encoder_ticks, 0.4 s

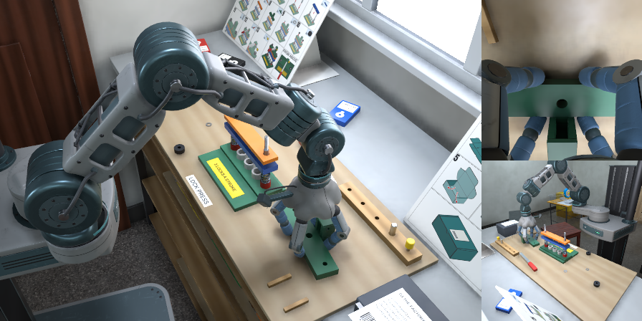R joints 72 -69 37 96 0 47 -49, 532 -178 29, 0 0 -100, 69 72 0, 64, tips 0 -40 157, 41 0 157, 0 42 157, -42 0 157. Torso joints 541. Base. Camera 217 -793 826, 21 72 -66, 96 -29 -2
2866,1264,2472,3136,2045,2586,1489,64,0,-40,157,41,0,157,0,42,157,-42,0,157,541,0,0,2048

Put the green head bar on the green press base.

2862,1267,2449,3135,2046,2611,1489,49,0,-18,149,8,0,144,0,8,143,-8,0,143,541,0,0,2048
